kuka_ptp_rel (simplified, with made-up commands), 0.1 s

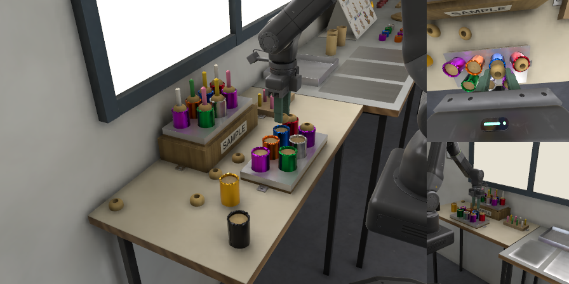R joints -4 28 107 0 45 4, 440 -38 116, 0 0 -100, 0 -100 0, 34. Torso joints 424. Base. Camera 60 863 607, 48 -72 -50, -85 -52 -7

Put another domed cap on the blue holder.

GRIP(25.9)
